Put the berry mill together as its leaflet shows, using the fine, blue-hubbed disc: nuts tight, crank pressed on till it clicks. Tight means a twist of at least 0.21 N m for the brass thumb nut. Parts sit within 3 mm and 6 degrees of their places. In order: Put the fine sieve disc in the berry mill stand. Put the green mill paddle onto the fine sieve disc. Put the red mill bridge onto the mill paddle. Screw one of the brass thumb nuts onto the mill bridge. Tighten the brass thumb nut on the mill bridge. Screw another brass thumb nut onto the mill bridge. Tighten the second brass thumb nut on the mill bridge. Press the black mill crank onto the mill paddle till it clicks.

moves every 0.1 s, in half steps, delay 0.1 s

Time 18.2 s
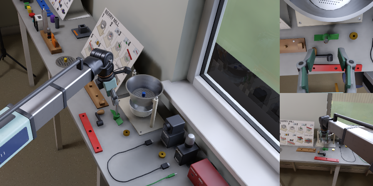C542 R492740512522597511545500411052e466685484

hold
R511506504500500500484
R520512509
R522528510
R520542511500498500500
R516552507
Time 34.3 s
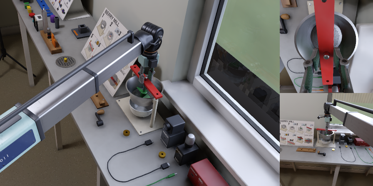C542 R526722525501600500588500547032e511667506

R500514500
R500514500
R500514500
R500516500
R500514500
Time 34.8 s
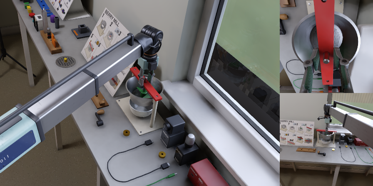C542 R526725525501600500588500547032e511670506

R500514500
R500512500
hold
R500500500
hold
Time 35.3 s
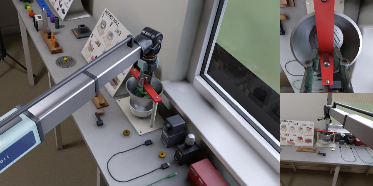C542 R526726525500600500588500547032e511671506

hold
hold
hold
hold
R500500500500500500516
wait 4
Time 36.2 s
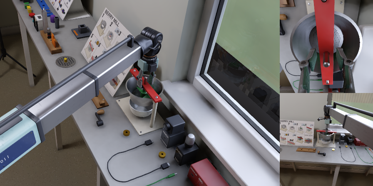C542 R526726525500600500588500547048e511671506

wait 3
R500486500
R499470496
R506452479
R514442455500496500491
R530438416500490500500
